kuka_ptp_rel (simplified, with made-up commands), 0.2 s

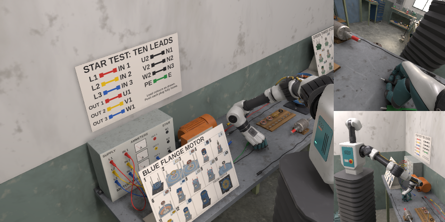R joints -27 66 66 -100 96 27, 84 -539 -5, -22 -19 -96, -66 75 0, 0, tips 18 36 105, 19 55 107, 7 43 69, -10 40 61, -21 40 55. Torso joints 448. Base. Camera 463 697 1004, 5 -85 -52, -100 0 -9

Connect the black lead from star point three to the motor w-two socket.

PTP_REL {A1 0.15, A2 -0.10, A3 -0.09, A4 -0.15, A5 0.08, A6 -0.04}
GRIP(0.4)
SET_middle({middle_x 0.1, middle_y 0.1, middle_z -2.7})
SET_ring({ring_x 0.1, ring_y -0.1, ring_z -2.3})
SET_little({little_x 0.0, little_y 0.6, little_z -1.4})
